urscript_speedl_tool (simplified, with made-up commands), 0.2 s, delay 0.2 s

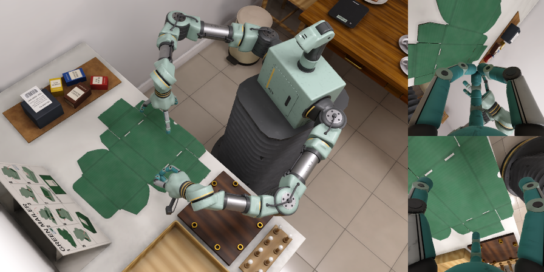R -16 1349 861, 0 100 0, 98 0 -17, 142, tips 0 -82 147, 71 41 147, -71 41 147. L -4 1301 570, -56 62 55, -83 -37 -42, 2, tips 0 11 145, 7 -4 144, -7 -4 144. Base. Camera 1489, 10 86 49, 99 -11 0

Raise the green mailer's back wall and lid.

right: speedl(in_tool([0.000, 0.000, 0.000, 0.00, 0.00, 0.00]), a=5)
right: rq_move(0)
right: set_thumb([0.000, 0.000, 0.000])
right: set_index([0.000, 0.000, 0.000])
right: set_middle([0.000, 0.000, 0.000])
left: speedl(in_tool([-0.008, -0.006, -0.006, 0.00, 0.00, 0.00]), a=5)
left: rq_move(235)
left: set_thumb([0.000, 0.000, 0.000])
left: set_index([0.000, 0.000, 0.000])
left: set_middle([0.000, 0.000, 0.000])
set_base([0.000, 0.000, 0.00])
